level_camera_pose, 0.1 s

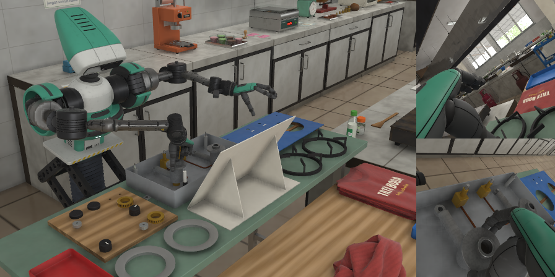R -121 770 1555, -9 100 2, 21 0 98, 67, tips 16 5 124, 24 87 125, 6 88 125, -10 43 56, -22 42 51. L 225 650 1849, 68 71 -19, -68 71 18, 96, tips 15 12 123, 21 -106 124, 4 -106 125, -13 -107 122, -28 -104 102. Base. Camera 872, 0 40 92, 100 0 0
R470693639491600502521500598067t500500500i500500500m500500500r500500500l500500500 L556662712568571481432571518096t500500500i500500500m500500500r500500500l500500500 B500500500

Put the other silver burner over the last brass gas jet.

R470693639491600502521500598053t501520499i499490500m500491499
